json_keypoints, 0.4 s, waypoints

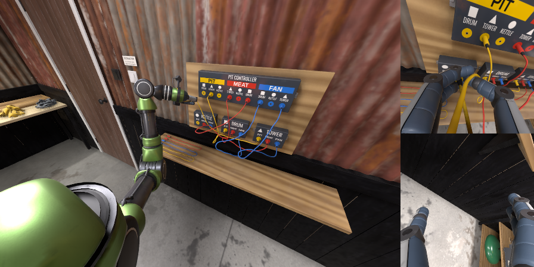R 383 -244 738, 85 -24 -47, 23 -63 74, 126, tips 0 -75 146, 12 74 147, -12 74 147. L 670 370 1269, 86 -18 -47, -10 -98 20, 0, tips 0 0 140, 12 2 142, -12 -2 143. Base. Head 27 34. Camera 111 42 1515, 73 38 -57, 46 -89 0
{"right": {"points": [281.0, -214.6, 793.8, 366.2, -197.9, 683.4, 399.5, -290.0, 791.7], "thumb": [0.0, -74.9, 145.6], "index": [11.5, 73.7, 146.7], "middle": [-11.5, 73.7, 146.7]}, "left": {"points": [566.7, 392.1, 1325.4, 669.3, 360.7, 1270.7, 671.2, 380.2, 1266.8], "thumb": [0.0, 0.0, 140.0], "index": [11.5, 1.7, 141.7], "middle": [-11.5, -2.5, 143.4]}, "base": [0.0, 0.0, 0.000], "head": [0.478, 0.600]}

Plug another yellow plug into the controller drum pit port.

{"right": {"points": [280.7, -214.5, 793.9, 366.1, -197.8, 683.6, 399.2, -289.9, 791.9], "thumb": [0.0, -74.8, 145.6], "index": [11.5, 73.6, 146.8], "middle": [-11.5, 73.6, 146.8]}, "left": {"points": [532.9, 385.8, 1228.9, 637.2, 392.5, 1169.0, 633.4, 412.1, 1167.9], "thumb": [0.0, -12.0, 133.5], "index": [11.5, 9.2, 138.2], "middle": [-11.5, 9.5, 137.9]}}
